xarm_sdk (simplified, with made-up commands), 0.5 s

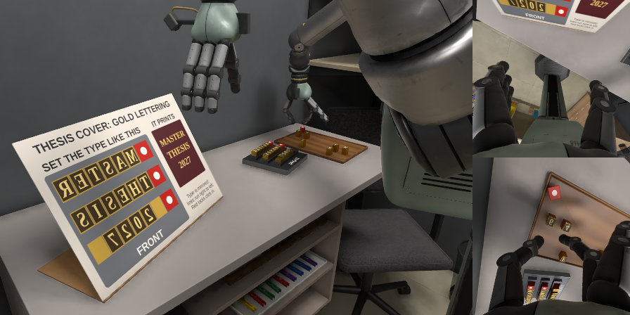R 416 -680 925, -6 -1 -100, -99 -12 6, 24, tips 0 -21 145, 23 100 131, 0 20 146, -23 103 129. L 408 51 1179, 0 0 -100, 0 -100 0, 126, tips 0 76 145, 23 -74 147, 0 -74 147, -23 -74 147. Base. Camera 147 613 1316, 35 -85 -39, -92 -38 1
right.set_servo_cartesian([416.4, -680.2, 925.1, 176.4, -0.2, -83.1])
right.set_gripper_position(162)
right.move_thumb(0.0, -21.4, 144.8)
right.move_index(23.0, 100.4, 131.1)
right.move_middle(0.0, 20.3, 146.5)
right.move_ring(-23.0, 103.1, 128.8)
left.set_servo_cartesian([408.4, 51.3, 1178.9, -179.9, 0.1, 0.0])
left.set_gripper_position(850)
left.move_thumb(0.0, 75.7, 144.9)
left.move_index(23.0, -74.0, 146.6)
left.move_middle(0.0, -74.0, 146.6)
left.move_ring(-23.0, -74.0, 146.6)
base.move(0.0, 0.0, 0.0)

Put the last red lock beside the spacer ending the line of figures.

right.set_servo_cartesian([411.8, -747.0, 906.6, 176.2, -0.4, -77.7])
right.set_gripper_position(164)
right.move_thumb(0.0, -21.8, 144.7)
right.move_index(23.0, 103.6, 128.0)
right.move_middle(0.0, 19.6, 146.4)
right.move_ring(-23.0, 102.2, 128.9)
left.set_servo_cartesian([408.2, 51.0, 1178.9, -180.0, 0.1, 0.0])
base.move(0.0, 0.1, 0.0)
